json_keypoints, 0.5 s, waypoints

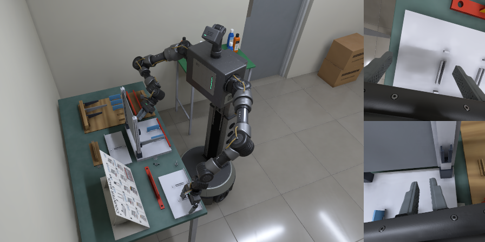R 497 -219 985, 76 -2 -65, -7 -100 -6, 20. L 599 457 908, 25 -15 -96, -26 -96 8, 110. Base. Camera 1158 1082 2428, -44 -55 -72, -80 60 3
{"right": {"points": [405.6, -216.2, 1063.2, 498.2, -198.4, 986.3, 495.2, -238.6, 984.0]}, "left": {"points": [568.9, 475.5, 1022.9, 581.9, 395.1, 913.6, 615.7, 519.7, 902.7]}, "base": [0.0, 0.0, 0.000]}

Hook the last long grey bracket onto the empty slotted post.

{"right": {"points": [402.4, -296.3, 1050.4, 494.3, -275.3, 973.4, 492.3, -315.5, 970.6]}, "left": {"points": [569.0, 475.9, 1022.4, 581.9, 395.5, 913.0, 615.7, 520.1, 902.2]}, "base": [0.1, 0.0, 0.000]}
